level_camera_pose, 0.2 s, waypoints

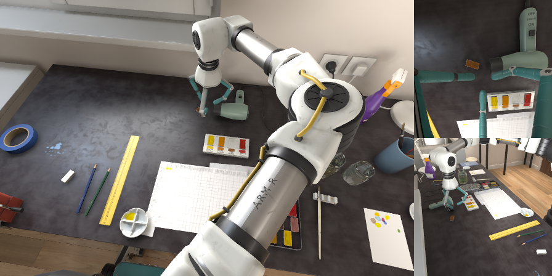R 6 623 510, 0 100 0, 72 0 -69, 40, tips 0 -26 168, 23 13 168, -23 13 168. Base. Camera 675, 1 85 52, 100 -1 0
R502656377500600500572500431040t500500500i500500500m500500500 B500500500

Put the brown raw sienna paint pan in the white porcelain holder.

R495660383500600500583500444040m500499500
